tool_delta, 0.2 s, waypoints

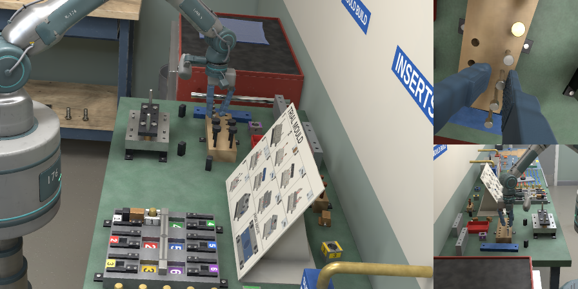R 79 889 1825, 0 100 0, -100 0 -4, 21. Base. Camera 967, 5 48 88, 99 -11 0

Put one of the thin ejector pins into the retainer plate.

R500499501500500499479 B500500500
